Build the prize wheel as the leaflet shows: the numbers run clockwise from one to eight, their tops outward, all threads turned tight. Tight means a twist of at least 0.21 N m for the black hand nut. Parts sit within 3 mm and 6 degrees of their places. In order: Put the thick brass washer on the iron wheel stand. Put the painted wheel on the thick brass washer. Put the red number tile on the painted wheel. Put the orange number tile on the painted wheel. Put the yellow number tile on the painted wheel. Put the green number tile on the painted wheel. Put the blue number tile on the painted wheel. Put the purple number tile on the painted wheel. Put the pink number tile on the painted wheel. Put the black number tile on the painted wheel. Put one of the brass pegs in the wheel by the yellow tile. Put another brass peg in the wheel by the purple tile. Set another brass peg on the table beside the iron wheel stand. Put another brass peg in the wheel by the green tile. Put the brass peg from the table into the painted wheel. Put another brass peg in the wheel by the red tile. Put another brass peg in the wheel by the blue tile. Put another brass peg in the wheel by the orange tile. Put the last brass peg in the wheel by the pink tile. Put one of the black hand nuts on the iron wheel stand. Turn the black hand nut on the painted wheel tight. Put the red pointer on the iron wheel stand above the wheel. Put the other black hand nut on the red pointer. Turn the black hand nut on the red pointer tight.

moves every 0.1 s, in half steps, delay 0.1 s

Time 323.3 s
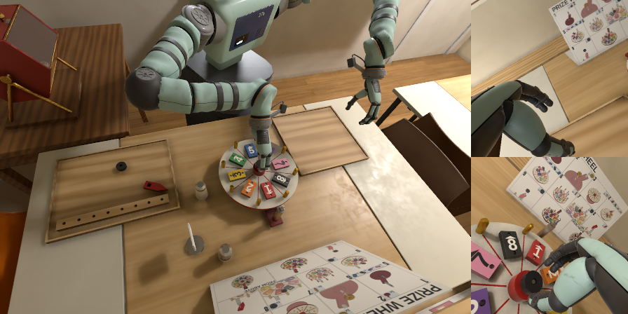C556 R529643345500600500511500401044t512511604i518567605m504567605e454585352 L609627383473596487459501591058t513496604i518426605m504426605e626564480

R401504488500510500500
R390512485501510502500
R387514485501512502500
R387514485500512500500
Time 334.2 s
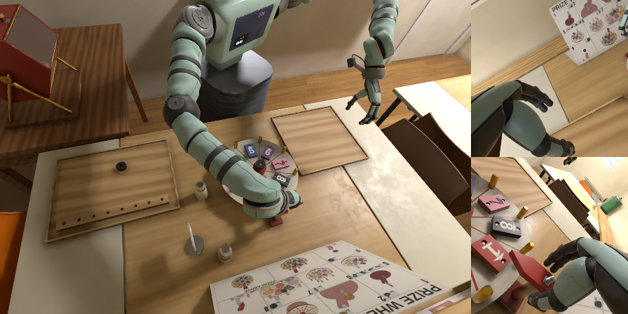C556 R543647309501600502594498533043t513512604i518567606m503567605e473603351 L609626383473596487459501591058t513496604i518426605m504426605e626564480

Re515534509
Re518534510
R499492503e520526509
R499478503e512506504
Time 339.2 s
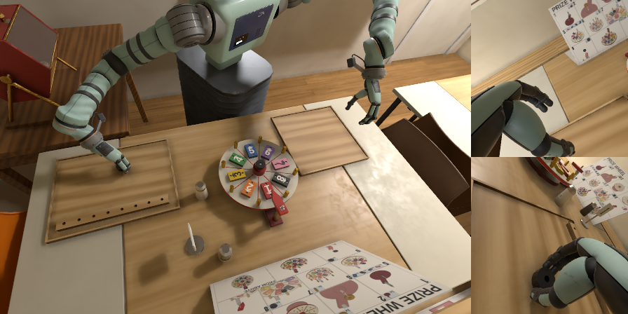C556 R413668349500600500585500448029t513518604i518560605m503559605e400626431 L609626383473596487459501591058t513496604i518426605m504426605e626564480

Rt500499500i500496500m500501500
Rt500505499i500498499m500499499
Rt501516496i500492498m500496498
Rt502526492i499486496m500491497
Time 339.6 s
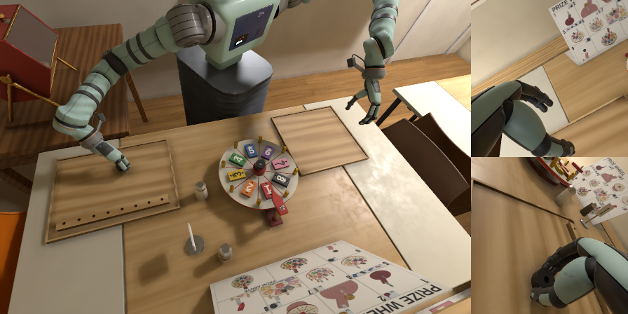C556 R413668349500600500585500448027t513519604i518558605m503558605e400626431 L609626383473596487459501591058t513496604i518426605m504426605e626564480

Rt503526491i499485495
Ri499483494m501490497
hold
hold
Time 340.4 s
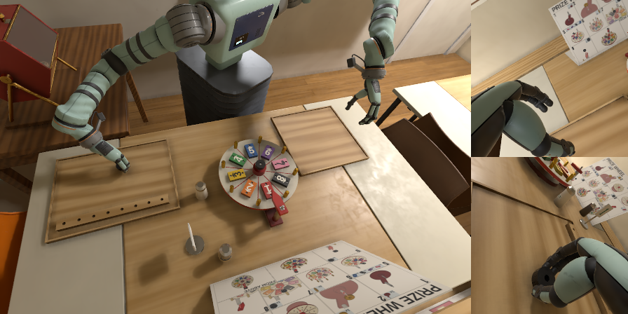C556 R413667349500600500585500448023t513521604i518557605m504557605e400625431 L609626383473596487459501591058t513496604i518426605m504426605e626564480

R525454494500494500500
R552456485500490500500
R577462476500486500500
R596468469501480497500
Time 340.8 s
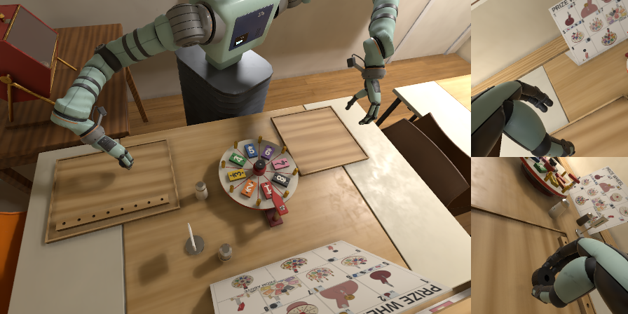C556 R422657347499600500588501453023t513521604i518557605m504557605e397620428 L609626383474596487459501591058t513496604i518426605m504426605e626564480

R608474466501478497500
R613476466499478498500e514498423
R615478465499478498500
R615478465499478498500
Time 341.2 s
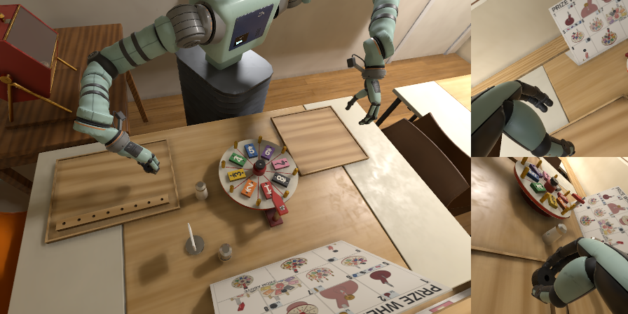C556 R445651339500600500595501468023t513521604i518557605m504557605e398617414 L609626383474596487459501591058t513496604i518426605m504426605e626564480

R615478465499478498500
R616476464499478498500
R616476464499476498500
R615476465499478498500e561482404
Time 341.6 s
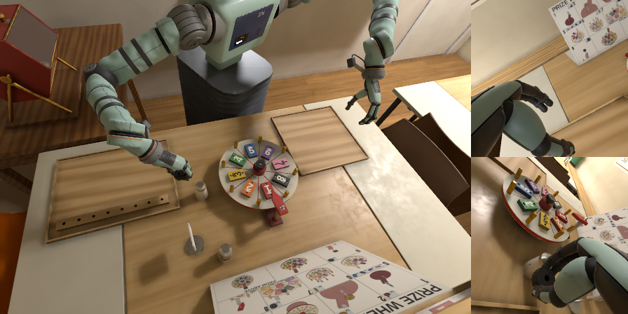C556 R471647331499600501599501485023t513521604i518557605m504557605e405613393 L609626383474596487459501591058t513496604i518426605m504426605e626564480

R615476465498478497500
R616476464498478497500
R615474462499478498500
R613474463499478498500e605500423
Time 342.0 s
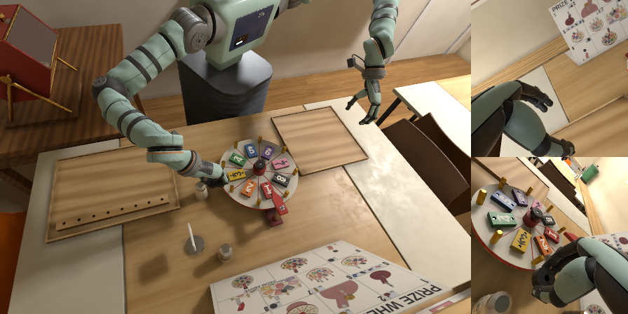C556 R496642323499600501600501502023t513521604i518557605m504557605e420608372 L609626383474596487459501591058t513496604i518426605m504426605e626564480

R616474464498478497500e617514435
R617476465498476497500e627512443
R617478465498476497500
R613482466498478497500
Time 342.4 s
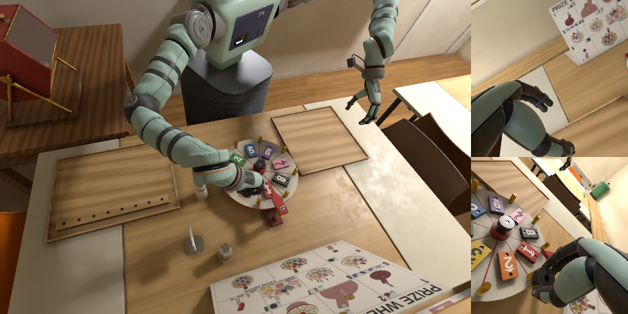C556 R521636314500600502598500520023t513521604i518557605m504557605e445609358 L608626383474596487459501591058t513496604i518426605m504426605e626564480

R606488470496480498500
R583508479497486499500
R557524486497490499500
R529520494
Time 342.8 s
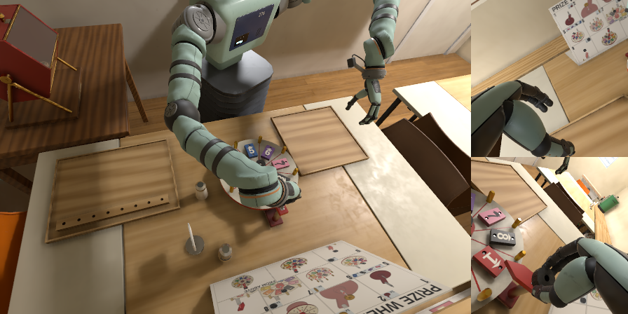C556 R541636308500600502595499532023t513521604i518557605m504557605e472607352 L609627383474596487459501591058t513496604i518426605m504426605e626564480

R510508501497498499500
hold
R499502503
hold
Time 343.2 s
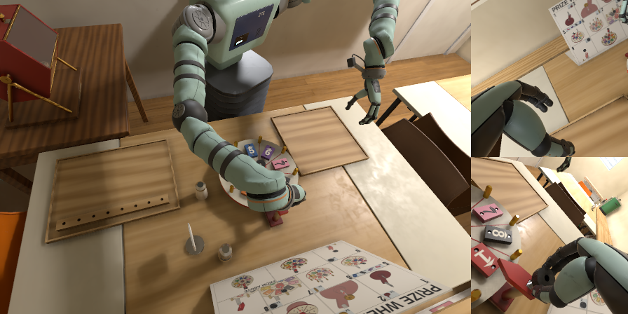C556 R543638308500600501594499534023t513521604i518557605m504557605e477607352 L609626383474596487459501591058t513496604i518426605m504426605e626564480

R499504503
R499506503
R499508503498500501500
R499512503
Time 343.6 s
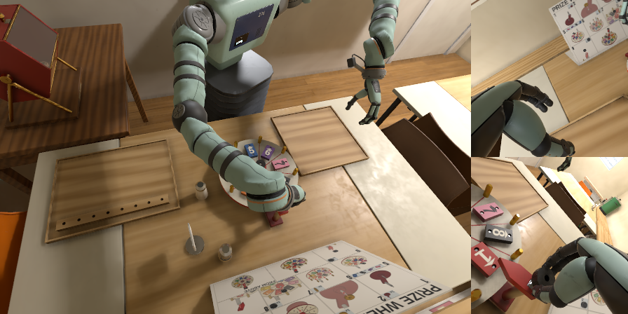C556 R543639308500600501594499534023t513521604i518557605m504557605e477608352 L609626383473596487459501591058t513496604i518426605m504426605e626564480

R498516501
R498518501
R499512503
hold
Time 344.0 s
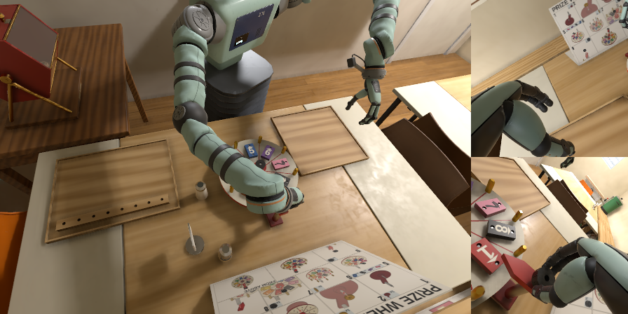C556 R543642308500600500594500534023t513521604i518557605m504557605e477609352 L609626383473596487459501591058t513496604i518426605m504426605e626564480

hold
R501502502500522500500t502522493i499485496m500492497
R502502503500548500500t502520494i499487497
R499502503500578500500t502519494i500488497m500493498
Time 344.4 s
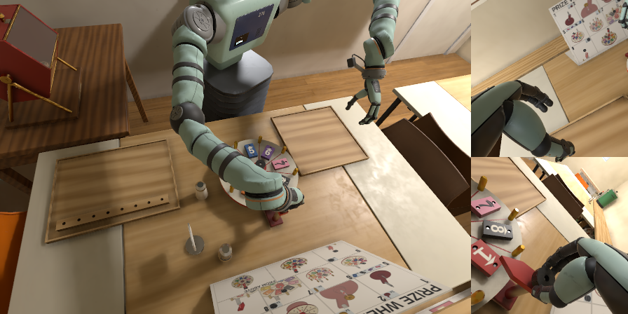C556 R543642308500600500597500522024t513521604i518557605m503557605e475610353 L609626383473596487459501591058t513496604i518426605m504426605e626564480

R501504502500604500500t502518495i500489497m500494498
R501504502499614498500e445502506
R502504503499614498500t502517495i499490497
R502504503499614498500m501495498
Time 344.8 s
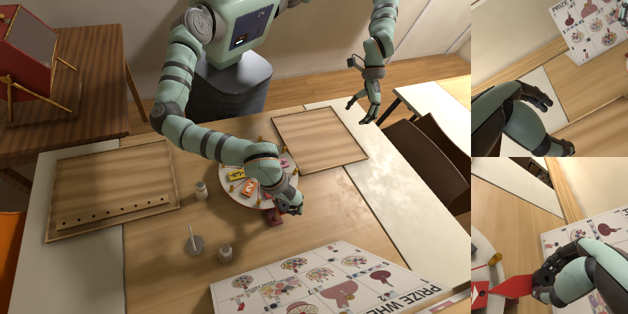C556 R544642308499600500586501449024t512521604i518557605m503557605e462612354 L609626383473596487459501591058t513496604i518426605m504426605e626564480

R503502501499616498500
R503502501499616498500t504516496
R502502499498616501500
R502502499498616501500t505516496
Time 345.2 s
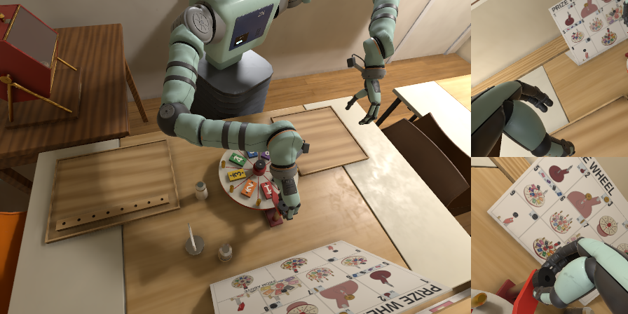C556 R544642307501600501517501401024t511521604i518557605m503557605e467611353 L609626383474596487459501591058t513496604i518426605m504426605e626564480

R501502502498608501500i499491498
R501500502497566502500
R503500501498524504500
hold
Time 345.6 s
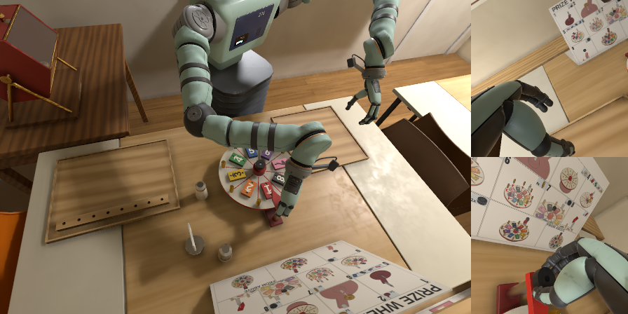C556 R544642307500600500456500410024t512520604i518557605m503557605e484611354 L609627383473596487459501591058t513496604i518426605m504426605e626564480

R501502502500500500500
hold
Rt504512497i499493498m500496499
R501500502500498500500t501504500i500498500m500499500
R501500502500496500500t500499500i500501500m500501500
R501500502500488500500t500499500i500501500m500501500
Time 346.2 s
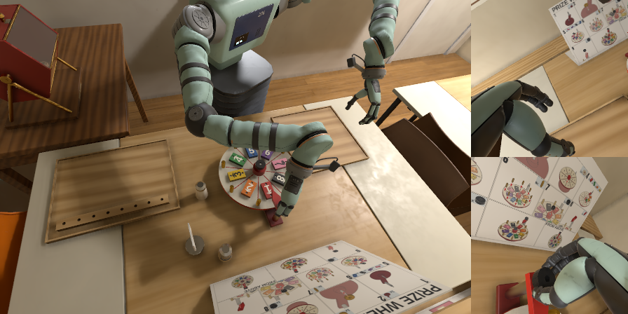C556 R544642307500600500456500410025t512520604i518557605m503557605e485611354 L609626383473596487459501591058t513496604i518426605m504426605e626564480

R501500502500476500500t500498500i500502500m500502500
R501500502500456500500t500498500i500502500m500502500
R499500503500434500500t501494500i500506500m500506500
R498500504502414499500t501495500
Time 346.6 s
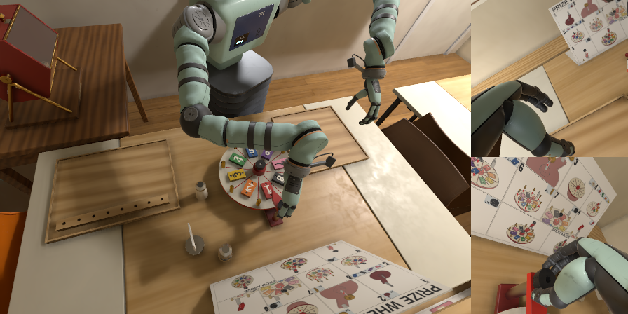C556 R544642307499600500474500403030t511518604i518560605m503560605e480611353 L609626383473596487459501591058t513496604i518426605m504426605e626564480

R498500504502402499500
R497500502501396497500t501499500
R497500502501394497500
R497500502501394497500
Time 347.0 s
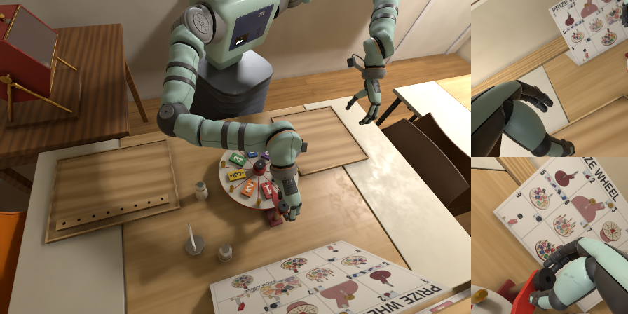C556 R544642308499600500543501410039t512513604i518565605m503565605e465611353 L609626383473596487459501591058t513496604i518426605m504426605e626564480

R497500502501394497500
R498500501502396499500
R498500501502396499500
R498500501501394497500
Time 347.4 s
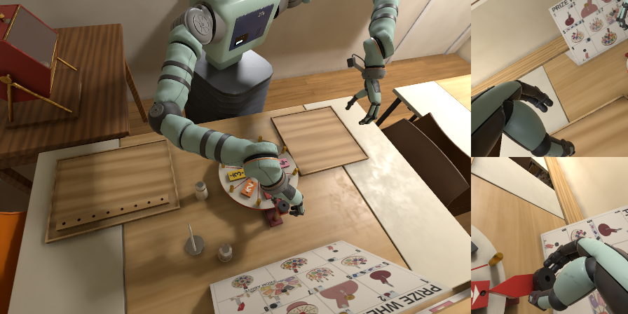C556 R544642308499600500595501468039t513513604i518565605m503565605e462611354 L609626383474596487459501591058t513496604i518426605m504426605e626564480

R498500501499402498500
R499498503499440498500
R500498504500478500500
hold
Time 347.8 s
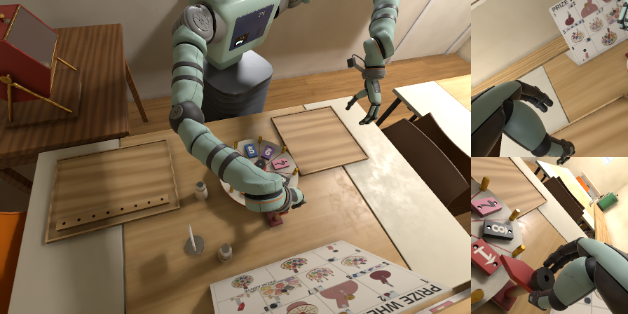C556 R544642308501600500595499532039t513513604i518565605m503565605e476609352 L609627383473596487459501591058t513496604i518426605m504426605e626564480

R497502502
R498502501t500503500i500497500m501497500
Rt500505500i500495500m501495500
Rt500505500i500495500m500495500
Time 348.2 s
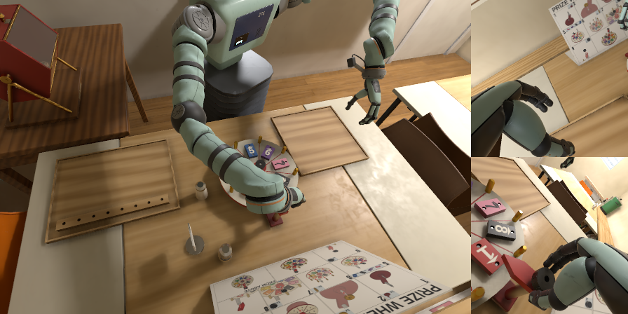C556 R543642308501600500594499534037t513515604i518564606m503564605e476608352 L609626383473596487459501591058t513496604i518426605m504426605e626564480

Rt500505500i500494500m500495500
Rt500504500i500494500m500495500
Rt500499500i500494500m500495500
Ri500499500m500495500
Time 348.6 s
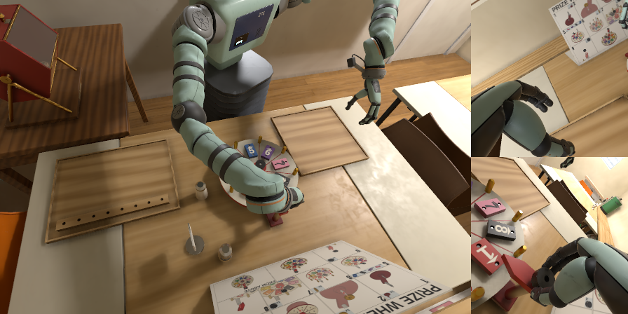C556 R543642308500600500594499534027t513518605i518558606m504558605e476608352 L609626383473596487459501591058t513496604i518426605m504426605e626564480

Rt500506499i500496499m500499499
Rt501514497i499493497m500498498
Ri499492498
R498500501500504500500
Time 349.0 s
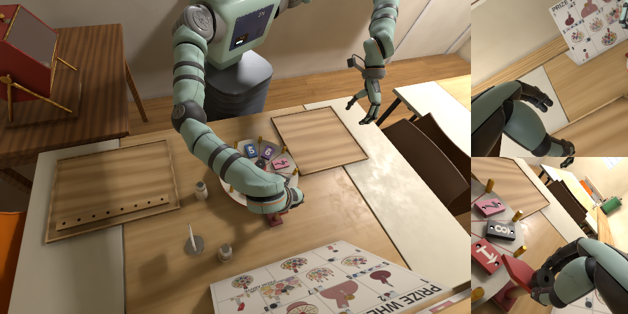C556 R543642308500600500594500534025t513519604i518557605m503557605e477608352 L609626383473596487459501591058t513496604i518426605m504426605e626564480

R499500503500522500500i500491498m500496499
R499502503500546500500t501512497
R499502503498578501500
R499502503498602501500t502514497i499490497e430510508
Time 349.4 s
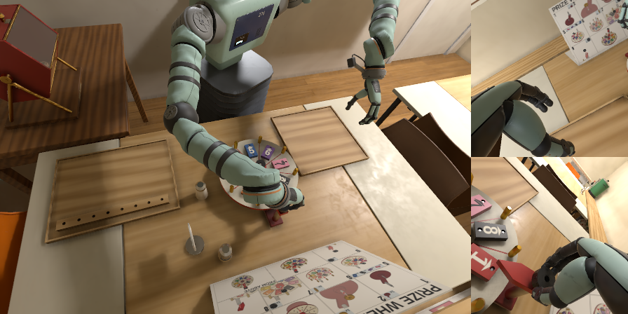C556 R543642308500600500600500509024t512520604i518557605m503557605e471610353 L609626383473596487459501591058t513496604i518426605m504426605e626564480

R499502503499612498500t503515497i499489497
R501502502501614497500t504516496m500495499
R501502502499614498500
R501502502500614500500
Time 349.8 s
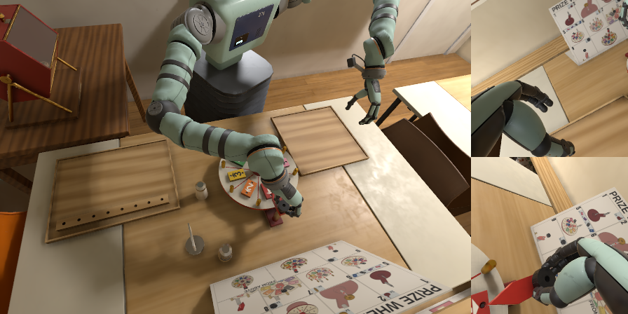C556 R544642308500600501573501432024t511520604i518557605m503557605e460610353 L609626383473596487459501591058t513496604i518426605m504426605e626564480

R501502502500616500500i499488496
R501502502498616501500
R500502500498616501500
R500500500498608501500
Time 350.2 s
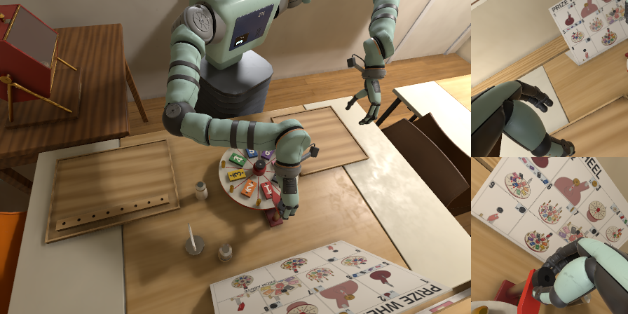C556 R544642307501600501495501400024t512520604i518557605m503556605e471609352 L609626383474596487459501591058t513496604i518426605m504426605e626564480

R501500502498566504500
R501500502498524504500
hold
R501500502
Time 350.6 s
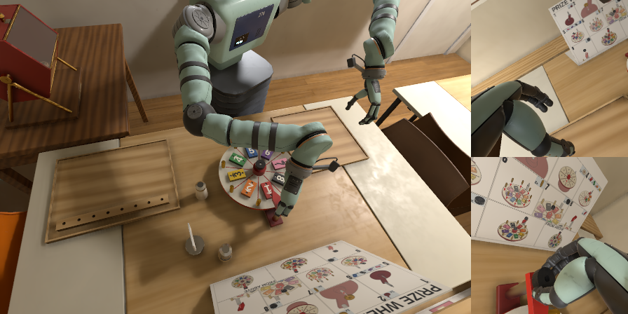C556 R544642307500600500455500411024t512520604i518556605m503556605e484609353 L609626383473596487459501591058t513496604i518426605m504426605e626564480

Rt503512497i500491498m501497499
R501500502500498500500t501504499i500497499m500499499
R501500502500494500500t500499500i500501500m500501500
R501500502500488500500t500499500i500501500m500501500
R501500502500476500500t500498500i500502500m500502500
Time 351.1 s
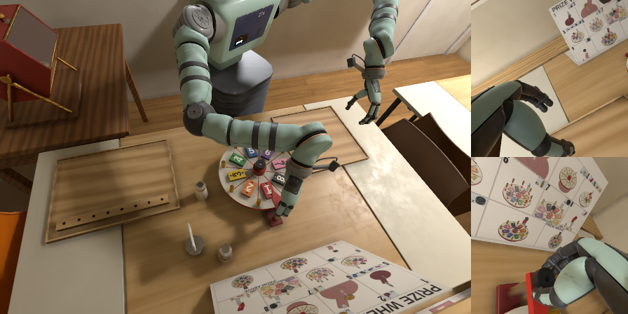C556 R544642307500600500457499410026t511519604i518558605m503557605e484609353 L609626383473596487459501591058t513496604i518426605m504426605e626564480

R501500502500456500500t500498500i500502500m500502500
R499500503500434500500t501494500i500506500m500506500
R498500504502414499500t501496500m501507500
R498500504502402499500m501505500
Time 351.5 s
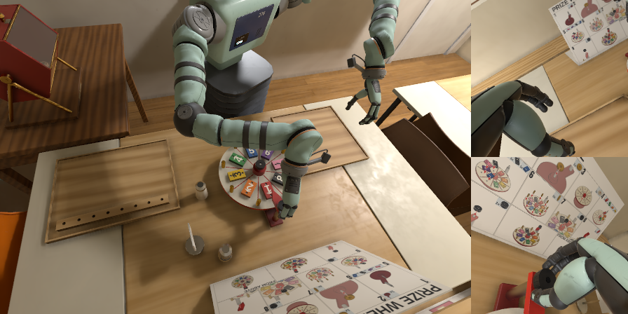C556 R544642307500600500488499401032t511516604i518561605m503561605e476610353 L609626383473596487459501591058t513496604i518426605m504426605e626564480

R497500502500396500500
R497500502500394500500
R497500502502394499500
R497500502502394499500
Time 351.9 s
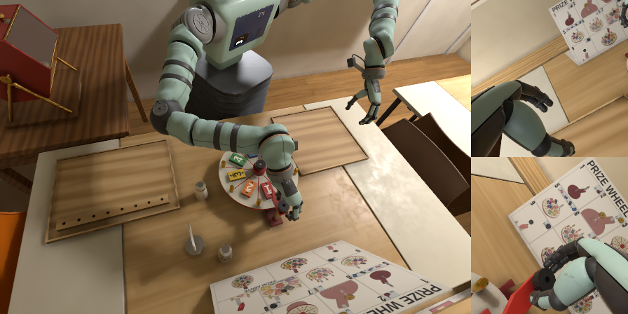C556 R544642308499600500560501420039t512514604i518565605m503565605e462609353 L609626383473596487459501591058t513496604i518426605m504426605e626564480

R497500502501396497500
R498500501502396496500
R498500501502396499500
R498500501500400500500
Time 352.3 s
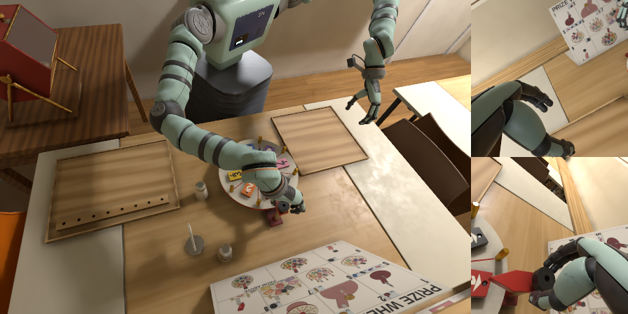C556 R543642308500600500599500487039t512514604i518565605m503565605e464610353 L609626383474596487459501591058t513496604i518426605m504426605e626564480

R499500503500438500500
R500500504500478500500
hold
hold
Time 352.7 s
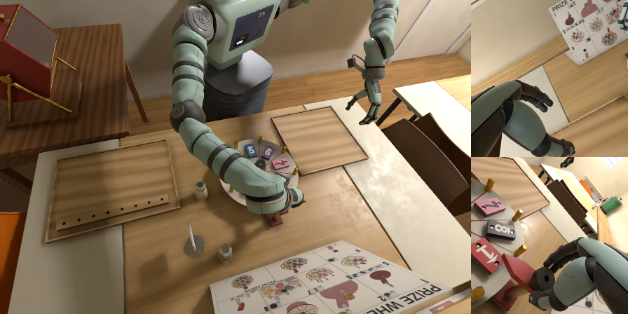C556 R543642308501600500594500534039t512514604i518565605m503565605e476608352 L609627383473596487459501591058t513496604i518426605m504426605e626564480

Rt500503500i500497500m500497500
Rt500505500i500495500m500495500
Ri500495500m500495500
Rt500504500i500495500m500495500
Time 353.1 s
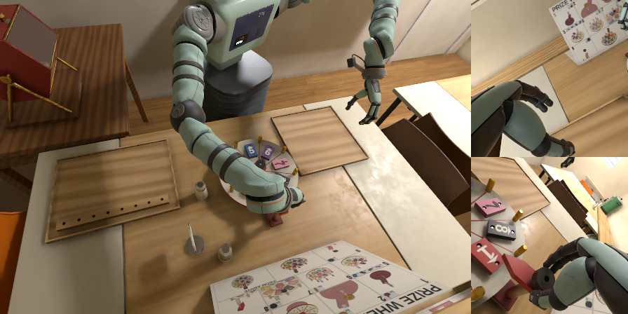C556 R543642308500600500594500534035t512516604i518562605m504563605e476608352 L609626383473596487459501591058t513496604i518426605m504426605e626564480

Rt500504500i500495500m500495500
Rt500499500i500495500m500495500
Ri500499500m500495500
Rt501503499i500497499m500499499
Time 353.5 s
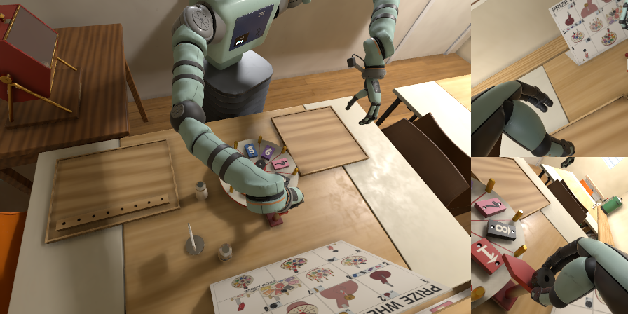C556 R543642308500600500594500534027t512518604i518558606m504558606e476608352 L609626383473596487459501591058t513496604i518426605m504426605e626564480

Rt501511498i500493498m500498498
Rt501515497i500490497m500496498
R498500501500504500500t501511498i500492498m500496499
R499500503500522500500i499492498
R499502503500546500500t501511498
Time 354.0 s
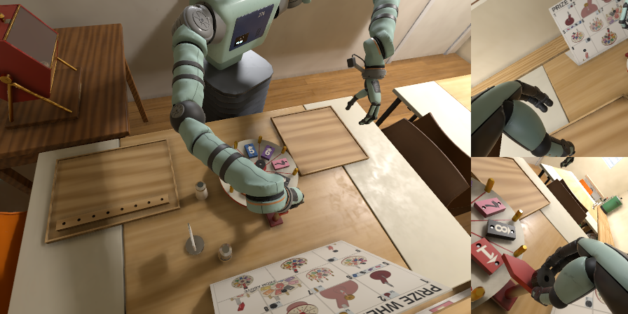C556 R543642308500600500595500533025t512520604i518557605m503557605e476608352 L609626383473596487459501591058t513496604i518426605m504426605e626564480

R498502501500578500500i499492498e436516507
R498502501500602500500t502513497i499491497
R499502503499612498500t502514497i499489497m500495499
R499502503499614498500t502515496m500495498
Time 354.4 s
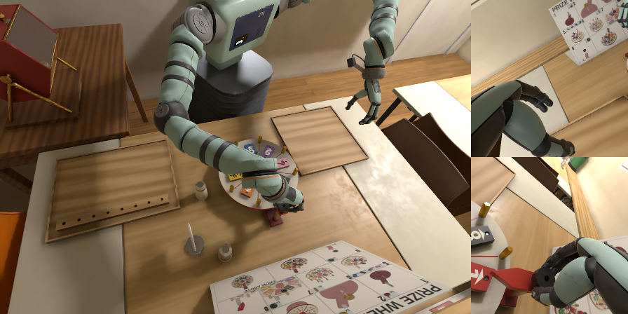C556 R544642308499600500598501479024t512520604i518557605m503556605e463610353 L609626383473596487459501591058t513496604i518426605m504426605e626564480

R501502502499614498500
R501502502500616500500e537502496
R501502502500616500500
R500502500498616501500
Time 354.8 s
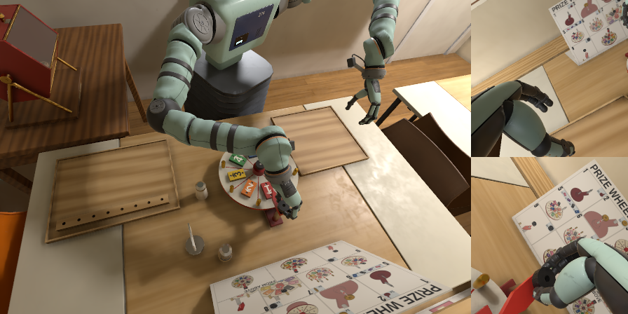C556 R544642308500600501547501412024t511520604i517557605m503557605e463608353 L609626383473596487459501591058t513496604i518426605m504426605e626564480

R500502500498616501500
R500500500498608504500
R501500502498566504500
R501500502
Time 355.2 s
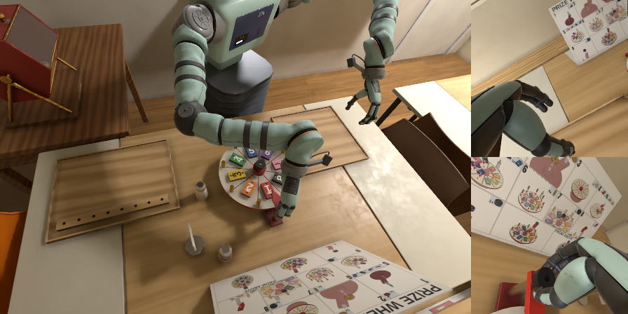C556 R544642307501600501465501406024t511520604i517556605m503556605e481608353 L609626383474596487459501591058t513496604i518426605m504426605e626564480

R499500503498504501500
Rt505515497m501495499
hold
Rt503511498i500491498m501496499
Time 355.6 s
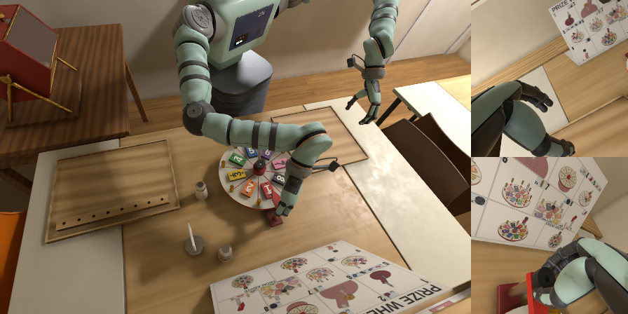C556 R544642307500600499456500410024t511520604i517556605m503557605e484608353 L609626383474596487459501591058t513496604i518426605m504426605e626564480

R501500502500498500500t501504499i500497499m500499499
R501500502500496500500t500499500i500501500m499500500
R501500502501488502500t500499500m499501500
R501500502501476502500t500498500i500502500m500502500
R501500502500456500500t500498500i500502500m500502500
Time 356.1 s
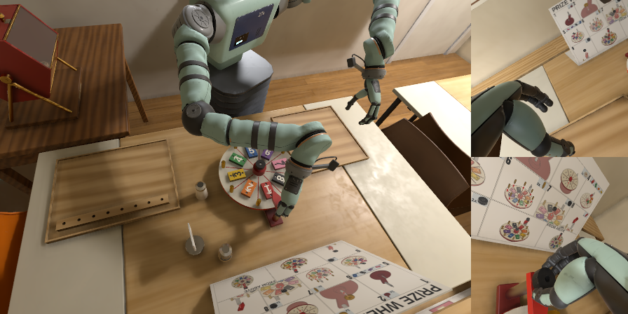C556 R544642307500600500460500408027t511519604i518558606m502558605e483608353 L609626383473596487459501591058t513496604i518426605m504426605e626564480

R499502503500434500500t500494500i500507500m501506500
R498502504502414499500t501496500m501506500
R498500504502402499500i500504500m501505500
R497500502501396497500t502499500m500502500
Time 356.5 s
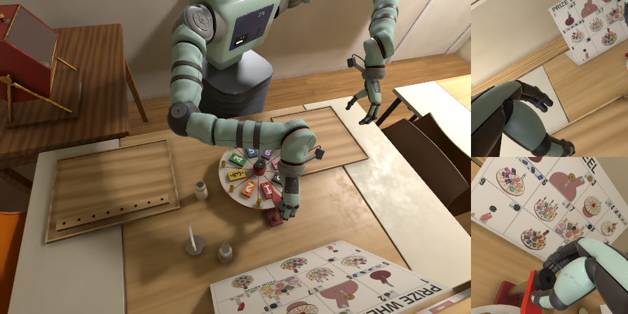C556 R544642307499600500506500400037t511514604i518564606m503563605e472609352 L609626383473596487459501591058t513496604i518426605m504426605e626564480

R497500502501394497500
R497500502501394497500
R497500502502396499500
R497502502502396499500
